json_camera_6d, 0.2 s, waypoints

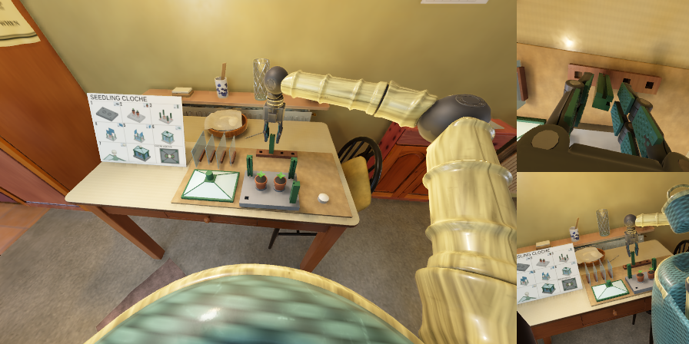R 63 -160 768, 0 69 72, 97 17 -16, 38. Camera 1320, 0 -70 -72
{"arm": {"position": [0.063, -0.160, 0.768], "rotation": [0.235, -0.701, 0.674, 0.972, 0.168, -0.164], "gripper": 0.038}}

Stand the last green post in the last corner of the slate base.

{"arm": {"position": [0.064, -0.158, 0.770], "rotation": [0.236, -0.701, 0.673, 0.972, 0.169, -0.164], "gripper": 0.000}}
